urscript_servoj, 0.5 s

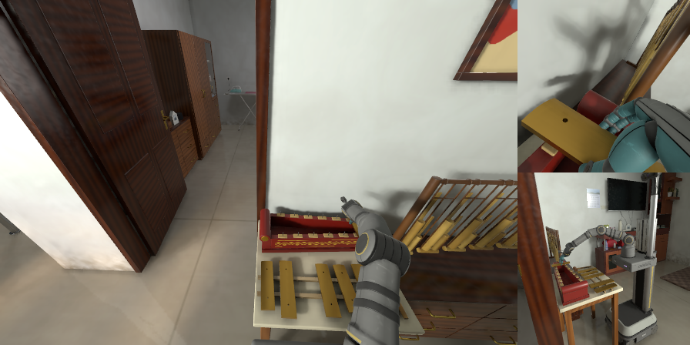R joints 30 63 15 59 115 -41 -64, 633 -301 138, 37 0 -93, 1 -100 0, 45, tips 12 11 105, 17 68 105, 3 69 105. Torso joints 545. Base. Camera 30 161 818, 84 4 -55, 4 -100 0
servoj([0.5185, 1.0922, 0.2621, 1.0370, 1.9990, -0.7169, -1.1217])
rq_move(114)
set_thumb([0.012, 0.011, 0.105])
set_index([0.017, 0.068, 0.105])
set_middle([0.003, 0.069, 0.105])
set_torso([0.545])
set_base([0.000, 0.000, 0.0000])

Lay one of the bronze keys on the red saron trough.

servoj([0.5128, 1.1094, 0.2526, 1.0367, 1.9855, -0.7041, -1.0998])
rq_move(161)
set_thumb([0.016, 0.048, 0.093])
set_index([0.017, 0.043, 0.099])
set_middle([0.003, 0.055, 0.101])
set_base([0.000, 0.000, 0.0003])
